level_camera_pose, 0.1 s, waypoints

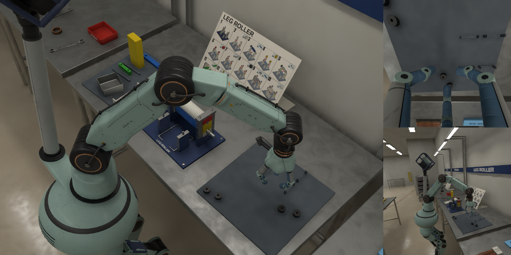R 274 1101 741, 0 100 0, 98 0 19, 45, tips 0 -34 147, 25 14 147, -25 14 147. Base. Camera 2076, 0 75 66, 100 0 0
R568775435500600500598500519045t500500500i500500500m500500500 B500500500

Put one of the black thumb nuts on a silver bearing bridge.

R576779428500600500595500530034t500505498i493496497m508495497
